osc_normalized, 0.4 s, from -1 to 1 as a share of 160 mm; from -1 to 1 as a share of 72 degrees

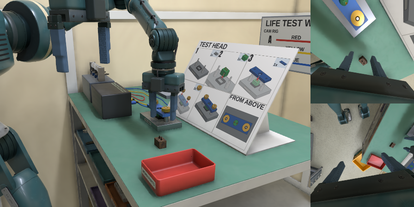R 415 42 1109, 0 0 -100, 0 100 0, 110. L 460 298 928, 0 0 -100, 100 0 0, 51. Base. Camera 776 -362 1178, -44 85 -29, 89 46 -1

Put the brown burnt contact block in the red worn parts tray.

[0.000, 0.000, 0.000, 0.000, 0.000, 0.000, -1.00, 0.083, -0.251, -0.104, 0.002, 0.002, 0.580, 0.07, 0.000, 0.000, 0.000]
